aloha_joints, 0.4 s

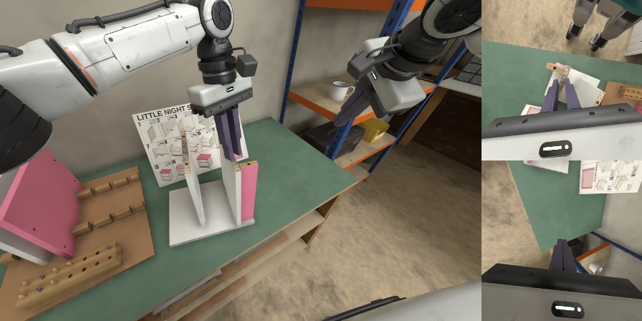R joints 97 72 -67 121 80 -102 -42, 460 -361 363, 46 -14 -87, 88 -3 47, 0. L joints 102 -7 -85 52 108 -100 -86, 472 -87 307, -15 -8 -99, -53 85 1, 16. Torso joints 396. Base. Head -15 43. Camera 150 -21 590, 70 -19 -69, -26 -97 0
[1.787, -0.130, -1.489, 0.904, 1.880, -1.741, -1.497, 0.12, 1.688, 1.256, -1.167, 2.109, 1.400, -1.776, -0.726, 0.00, 0.396, 0.000, 0.000, 0.000, -0.260, 0.758]

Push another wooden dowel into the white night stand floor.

[1.811, -0.142, -1.470, 0.872, 1.887, -1.772, -1.506, 0.12, 1.687, 1.256, -1.168, 2.109, 1.399, -1.775, -0.726, 0.04, 0.397, 0.000, 0.000, 0.000, -0.260, 0.758]
